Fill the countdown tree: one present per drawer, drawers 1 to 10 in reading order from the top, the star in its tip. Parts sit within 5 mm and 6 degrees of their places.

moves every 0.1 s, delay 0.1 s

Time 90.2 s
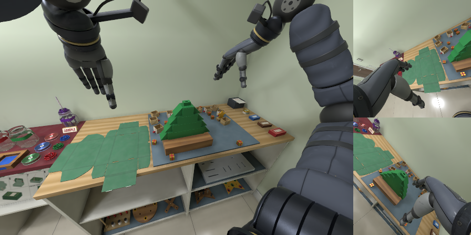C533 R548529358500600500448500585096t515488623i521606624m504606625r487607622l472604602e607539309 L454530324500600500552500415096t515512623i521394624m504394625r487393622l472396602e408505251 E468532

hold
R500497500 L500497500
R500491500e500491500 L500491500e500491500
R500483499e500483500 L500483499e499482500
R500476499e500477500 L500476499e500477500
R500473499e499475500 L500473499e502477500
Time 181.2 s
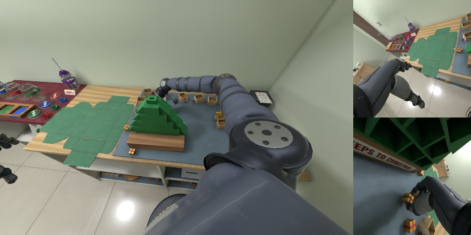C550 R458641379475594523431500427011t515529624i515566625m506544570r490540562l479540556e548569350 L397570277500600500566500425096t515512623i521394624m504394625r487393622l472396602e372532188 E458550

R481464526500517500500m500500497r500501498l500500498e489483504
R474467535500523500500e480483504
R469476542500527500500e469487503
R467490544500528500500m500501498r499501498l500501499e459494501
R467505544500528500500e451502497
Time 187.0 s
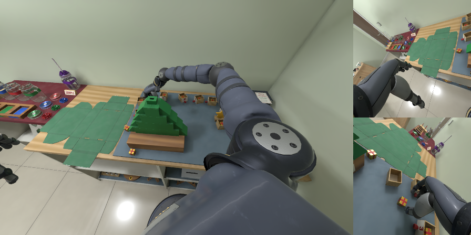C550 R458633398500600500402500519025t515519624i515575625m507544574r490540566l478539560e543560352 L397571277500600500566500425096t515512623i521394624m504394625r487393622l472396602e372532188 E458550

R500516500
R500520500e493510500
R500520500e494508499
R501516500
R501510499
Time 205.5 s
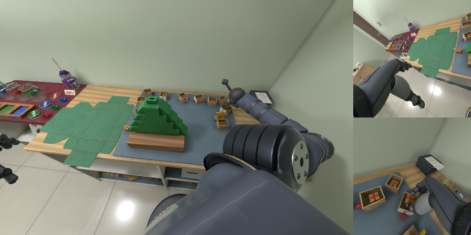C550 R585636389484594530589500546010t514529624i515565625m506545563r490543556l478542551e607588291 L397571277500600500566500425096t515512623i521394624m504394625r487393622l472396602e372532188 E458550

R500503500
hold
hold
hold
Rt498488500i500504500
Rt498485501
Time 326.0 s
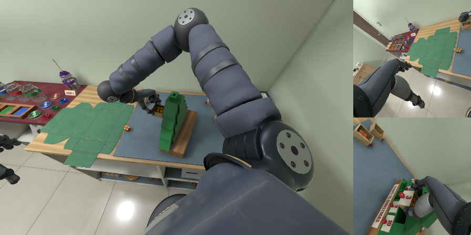C550 R473602351547587486536495593044t515516624i524575625m506575625r490543556l478542551e511522343 L397572277500600500566500425096t515512623i521394624m504394625r487393622l472396602e372532188 E458550

hold
Rt501525495
hold
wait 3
R500501498506500497500e488497494
R499501496512500494500
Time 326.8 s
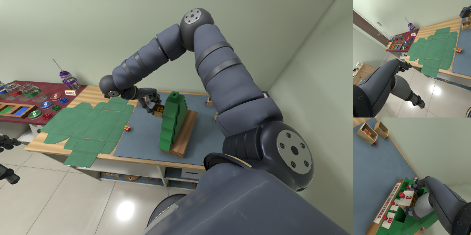C550 R473602351546587484536498593044t514516624i524575625m506575625r490543556l478542551e513522344 L397572277500600500566500425096t515512623i521394624m504394625r487393622l472396602e372532188 E458550

R497500495514500493500
R497500495514500494500
R498501496514500494500
R499502497513500495500
R500500500503500499500
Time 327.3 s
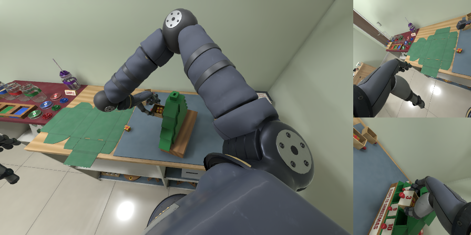C550 R472602350556583505534472590044t514516624i524575625m506575625r490543556l478542551e501522339 L397571277500600500566500425096t515512623i521394624m504394625r487393622l472396602e372532188 E458550

R501499502491500503500
R503498504486500506500
R503499505485500507500
R503499505485500507500
R502499504486500506500
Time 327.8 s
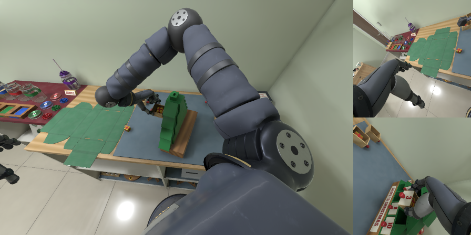C550 R473602351550586492535488593044t514516624i524575625m506575625r490543556l478542551e509522342 L397571277500600500566500425096t515512623i521394624m504394625r487393622l472396602e372532188 E458550

R501499502492500503500
R500500501497500501500e502497500
R499500500e499498499
Re499499499
hold
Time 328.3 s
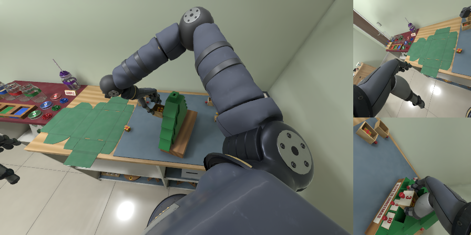C550 R473602352546587483536499593044t514516624i524575625m506575625r490543556l478542551e512522343 L397572277500600500566500425096t515512623i521394624m504394625r487393622l472396602e372532188 E458550

hold
hold
R500500497507500498500
R499500495514500495500
R498500495516500494500
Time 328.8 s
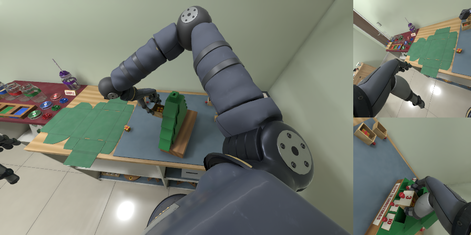C550 R473602351549587492535488593044t514516624i524575625m506575625r490543556l478542551e508521341 L397571277500600500566500425096t515512623i521394624m504394625r487393622l472396602e372532188 E458550

R497500495516500494500
R498501495517500493500
R499502496515500494500
R500501499503500499500
R501499503490500504500
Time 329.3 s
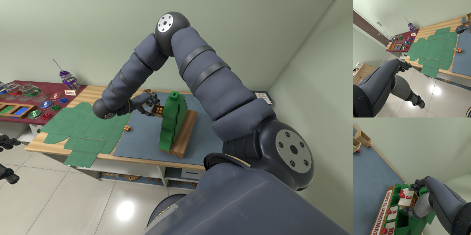C550 R472603350557581512533464587044t514516624i524575625m506575625r490543556l478542551e498523337 L397571277500600500566500425096t515512623i521394624m504394625r487393622l472396602e372532188 E458550

R503498505484500506500
R504498506483500507500
R503499505483500507500e526496510
R501499504484500506500
R500499503490500504500
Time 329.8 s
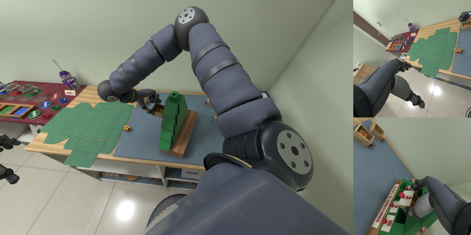C550 R473602351547587486536496593044t514516624i524575625m506575625r490543556l478542551e511522343 L397571277500600500566500425096t515512623i521394624m504394625r487393622l472396602e372532188 E458550

hold
hold
hold
hold
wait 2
R501500502493500502500
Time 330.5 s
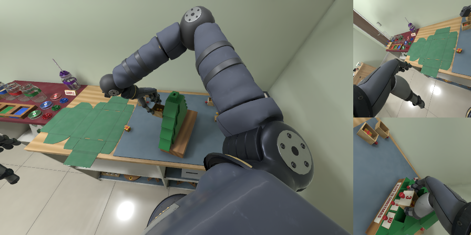C550 R473602352545587483536500593044t514516624i524575625m506575625r490543556l478542551e513522343 L397571277500600500566500425096t515512623i521394624m504394625r487393622l472396602e372532188 E458550

R502501504486500504500
R503501505484500505500
R503501505484500505500
R502502505484500505500
R501502504486500504500
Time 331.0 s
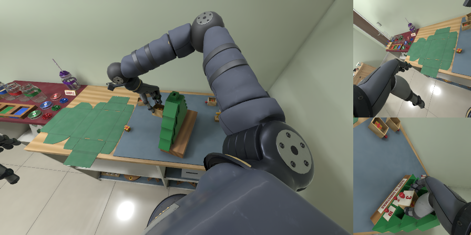C550 R474603353538583459534529589044t514516624i524575625m506575625r490543556l478542551e522526347 L397571277500600500566500425096t515512623i521394624m504394625r487393622l472396602e372532188 E458550

R499500500498500501500
R499499497510500497500
R498497495515500495500e484489493
R498497494516500495500e482489492
R498498494517500495500e481490491
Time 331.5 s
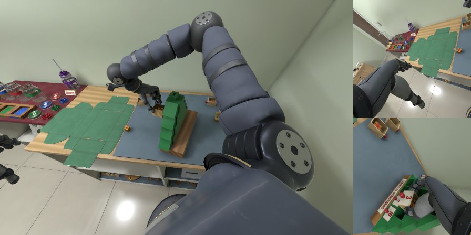C550 R473602352542586470535515592044t514516624i524575625m506575625r490543556l478542551e518523345 L397571277500600500566500425096t515512623i521394624m504394625r487393622l472396602e372532188 E458550

R499500496515500495500
R500500498509500497500
R500500499
hold
hold
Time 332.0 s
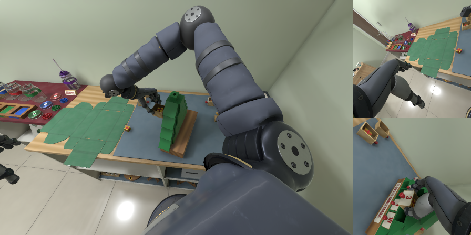C550 R473602352546587483536500593044t514516624i524575625m506575625r490543556l478542551e513521343 L397571277500600500566500425096t515512623i521394624m504394625r487393622l472396602e372532188 E458550

R500499500500500500500
hold
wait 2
R501500502493500503500
R502501504487500506500
R503501505484500507500
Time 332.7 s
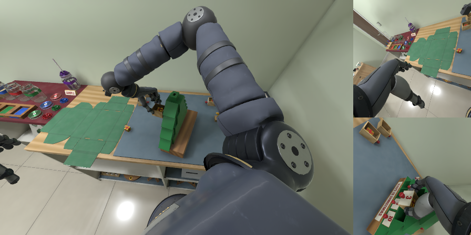C550 R473602352542587475536510593044t514516624i524575625m506575625r490543556l478542551e517522345 L397571277500600500566500425096t515512623i521394624m504394625r487393622l472396602e372532188 E458550

R503501505484500506500
R502501505484500506500
R502502505484500506500
R502502504484500506500
R502502504484500507500
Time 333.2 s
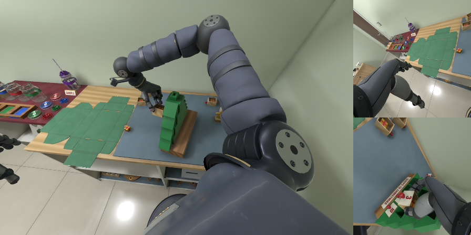C550 R474603354532580449532541585044t514516624i524575625m506575625r490543556l478542551e527528349 L397571277500600500566500425096t515512623i521394624m504394625r487393622l472396602e372532188 E458550

R502502505484500507500
R502502505484500506500
R502503504484500506500e507510503
R501504503484500507500
R501504503484500507500
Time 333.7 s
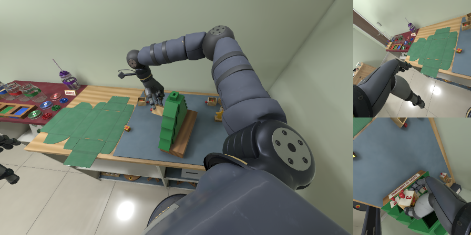C550 R474604355523566429526566570044t514516624i524575625m506575625r490543556l478542551e531532350 L397571277500600500566500425096t515512623i521394624m504394625r487393622l472396602e372532188 E458550

R502504503484500506500
R502504503484500506500
R501504502485500506500
R500502501491500504500
hold
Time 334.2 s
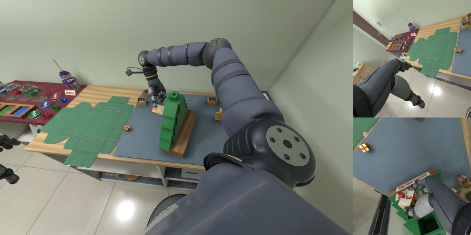C550 R475605356517545412517586548044t514516624i524575625m506575625r490543556l478542551e533541352 L397571277500600500566500425096t515512623i521394624m504394625r487393622l472396602e372532188 E458550

hold
R500499499501500499500
R500498499507500497500
R499496498514500494500
R499495497518500493500
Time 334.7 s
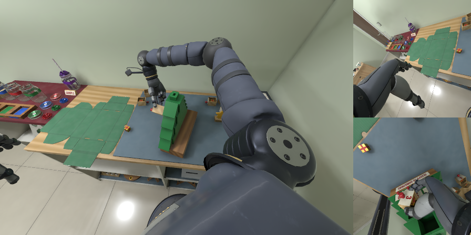C550 R475605356518550416519582553044t514516624i524575625m506575625r490543556l478542551e533540352 L397571277500600500566500425096t515512623i521394624m504394625r487393622l472396602e372532188 E458550

R498495495518500493500e496480496
R498495495518500493500
R498496496518500493500
R498497496518500493500
R499497496518500493500
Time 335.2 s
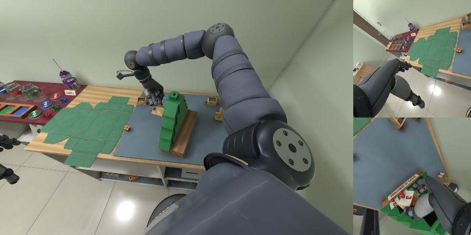C550 R474603354528575439530553579044t514516624i524575625m506575625r490543556l478542551e530530349 L397571277500600500566500425096t515512623i521394624m504394625r487393622l472396602e372532188 E458550

R498497495517500493500
R498497494517500493500
R498498494518500493500
R498498495518500493500e478487491
R498498495517500492500
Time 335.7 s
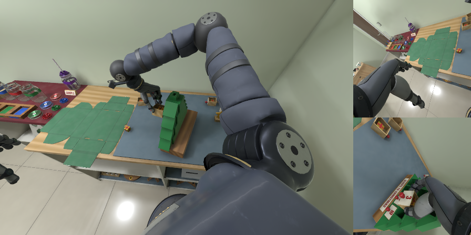C550 R473602353537585464535524591044t514516624i524575625m506575625r490543556l478542551e523525347 L397571277500600500566500425096t515512623i521394624m504394625r487393622l472396602e372532188 E458550

R498499494517500493500
R498500494518500493500
R498500495518500493500
R498500494517500493500
R498501494517500493500
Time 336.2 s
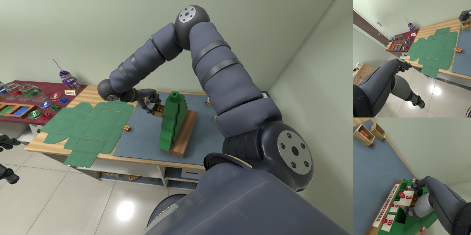C550 R473602351550586495535484592044t514516624i524575625m506575625r490543556l478542551e506521341 L397571277500600500566500425096t515512623i521394624m504394625r487393622l472396602e372532188 E458550

R498501494518500493500
R498501496516500494500
R500500499503500498500
R502499503490500503500e514495506
R503499505484500506500
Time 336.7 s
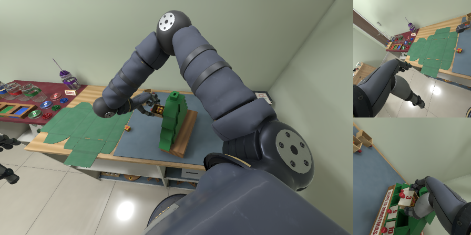C550 R473602350555583506534471589044t514516624i524575625m506575625r490543556l478542551e501522338 L397571277500600500566500425096t515512623i521394624m504394625r487393622l472396602e373532188 E458550

R503499505483500507500
R502499505484500507500
R501499505485500506500
R501499503490500504500
hold
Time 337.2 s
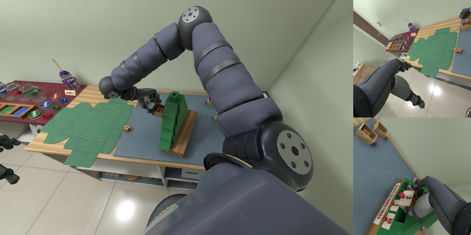C550 R473602352546587483536499593044t514516624i524575625m506575625r490543556l478542551e513522343 L397571277500600500566500425096t515512623i521394624m504394625r487393622l472396602e372532188 E458550

hold
hold
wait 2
R500500500
hold
hold
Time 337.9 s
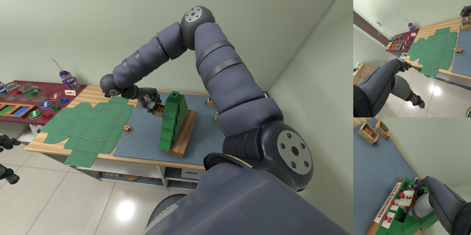C550 R473602352545587483536500593044t514516624i524575625m506575625r490543556l478542551e513522343 L397571277500600500566500425096t515512623i521394624m504394625r487393622l472396602e372532188 E458550

R499500498507500497500
R498500496514500494500
R498501494516500493500e473498488
R498501494516500493500
R498501495516500494500
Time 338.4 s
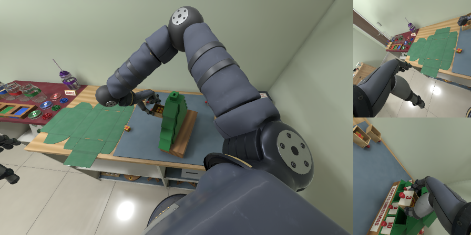C550 R473603351553585499535479591044t514516624i524575625m506575625r490543556l478542551e505521340 L397571277500600500566500425096t515512623i521394624m504394625r487393622l472396602e372532188 E458550

R498501496513500495500
R500500500502500499500
R502499503491500503500
R503498505485500506500t502525495m500488497
R503499505484500507500
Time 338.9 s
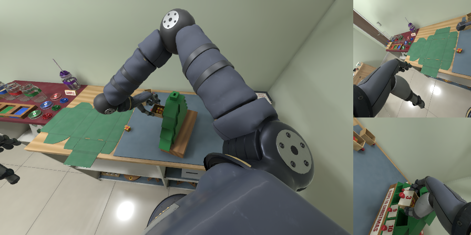C550 R473602351553585501534477591044t514516624i524575625m506575625r490543556l478542551e503522339 L397572277500600500566500425096t515512623i521394624m504394625r487393622l472396602e372532188 E458550

R502499505484500507500
R502499504485500506500
R501499503491500504500
hold
hold
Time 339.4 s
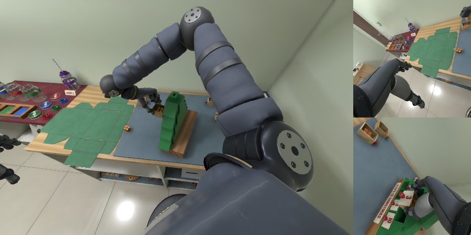C550 R473602352545588483536499593044t514516624i524575625m506575625r490543556l478542551e513522343 L397571277500600500566500425096t515512623i521394624m504394625r487393622l472396602e372532188 E458550

hold
hold
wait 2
R501500499
R502499499
R504499499
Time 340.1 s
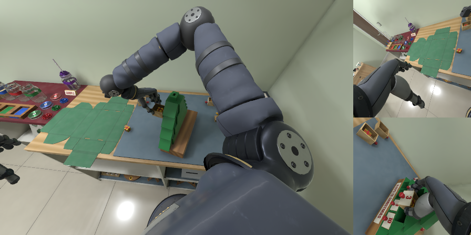C550 R473602351546588484535499593044t514516624i524575625m506575625r490543556l478542551e513522343 L397571277500600500566500425096t515512623i521394624m504394625r487393622l472396602e372532188 E458550

R505499498500499499500e502496499
R506499498e502494498
R505499498e503497500
R505500498
R506500498
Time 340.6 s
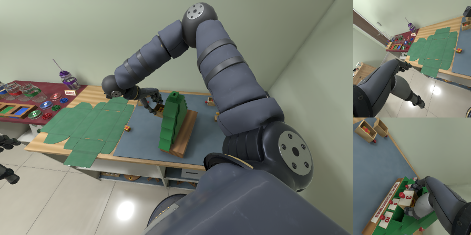C550 R476602351546587484535499594044t514516624i524575625m506575625r490543556l478542551e515520343 L397571277500600500566500425096t515512623i521394624m504394625r487393622l472396602e372532188 E458550

R506500498
R505500498
R505500498
R506500498
R506500498
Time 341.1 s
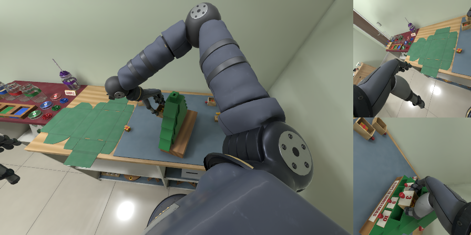C550 R478602350546587484535499594044t514516624i524575625m506575625r490543556l478542551e516520344 L397572277500600500566500425096t515512623i521394624m504394625r487393622l472396602e372532188 E458550

R505499498
R504499498
hold
R501500500
hold
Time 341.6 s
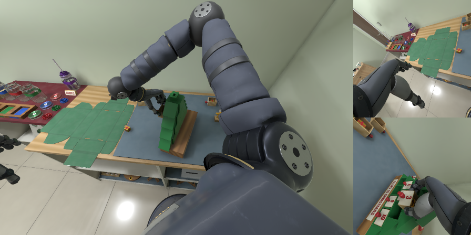C550 R481602349546587484535499594044t514516624i524575625m506575625r490543556l478542551e518520344 L397572277500600500566500425096t515512623i521394624m504394625r487393622l472396602e372532188 E458550

Rt503524495i498488498
Rt503522496i498489498m500489497
Rt501510499i499495499m500495499
R500500499t499500500i501500500m500501500
Rt499498500i501502500m500502500
Rt499497500i500503500m500503500
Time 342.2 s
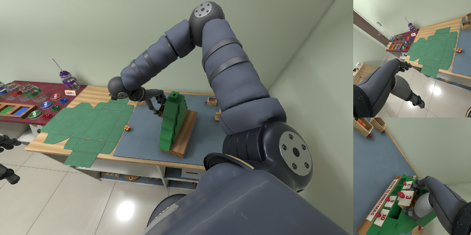C550 R481602349546587484535499594048t515514624i524576625m506577626r490543556l478542551e518520344 L397572277500600500566500425096t515512623i521394624m504394625r487393622l472396602e372532188 E458550

Rt500497500i500504500m500504500
Rt500495500i500506500m500506500r500499502l500499501
Rt500497500r500500504l500499503
Rt501499500r500499504l500499503
Rr500498506l501498506
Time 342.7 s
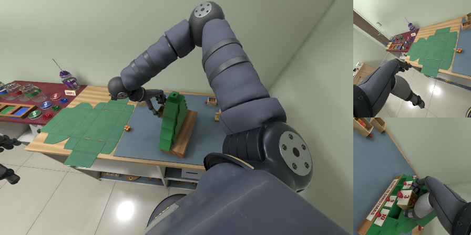C550 R481602349546587484535499594059t514509624i524583625m506583626r490543559l478541553e518520344 L397572277500600500566500425096t515512623i521394624m504394625r487393622l472396602e372532188 E458550

Rr500498505
R496500502t500501500r500500503l500500503
R491500503r500500502l500500502
R483501504r500500502
R475502505
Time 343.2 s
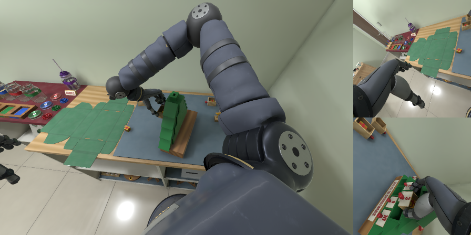C550 R477602350546587484535499594058t515510624i524583625m506583626r490541565l478539559e515521344 L397572277500600500566500425096t515512623i521394624m504394625r487393622l472396602e372532188 E458550

R473507501499500500500
R476513493
R484515487499500500500e479509494
R492513484
R500507487
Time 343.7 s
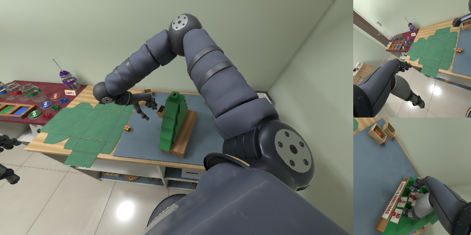C550 R466608346547587483535500594058t515510624i524583625m506583626r490541566l478539559e504525341 L397571277500600500566500425096t515512623i521394624m504394625r487393622l472396602e372532188 E458550

R505501492
R508497495500501500500
R510496496
R513497496
R515498495
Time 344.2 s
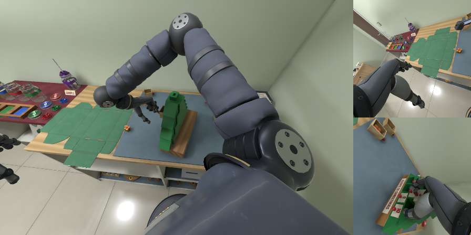C550 R471607343547587482536500593058t515510624i524583625m507584626r490541566l478539559e507524342 L397571277500600500566500425096t515512623i521394624m504394625r487393622l472396602e372532188 E458550

R514499495
R512500496
R508500497
R504500498
R502500499
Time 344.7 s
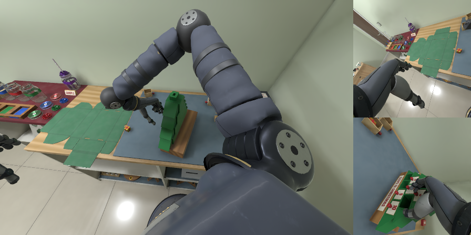C550 R476607341547587482535500594058t515510624i524583625m507584626r490541566l478539559e511523343 L397571277500600500566500425096t515512623i521394624m504394625r487393622l472396602e372532188 E458550

hold
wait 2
Rm499499499
R500500500t500498500i500502500m499501499
R496499501
R492496504m499502500
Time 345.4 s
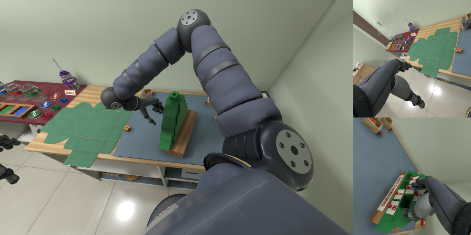C550 R475607341547587482535500594060t515509624i524584625m506584625r490541566l478539559e510523343 L397571277500600500566500425096t515512623i521394624m504394625r487393622l472396602e372532188 E458550

R489491511m500501501
R488485520500499501500
R493475531e509487498
R502468538500498501500
R513464540501496502500
